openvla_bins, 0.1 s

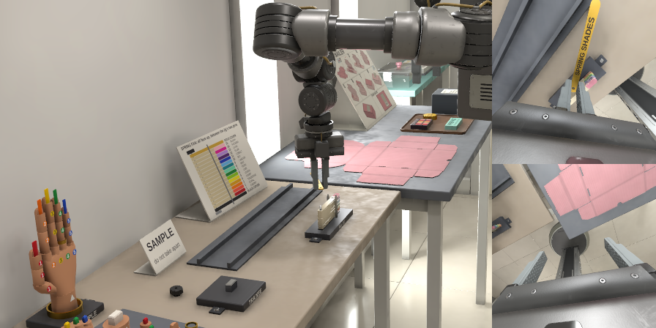R 476 -234 2051, 5 96 27, 61 -25 75, 110. L 178 47 1872, 5 96 28, 100 -7 6, 11. Camera 665, -6 -96 -28

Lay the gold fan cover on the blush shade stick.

128 128 128 128 128 128 255 127 133 111 129 151 135 1
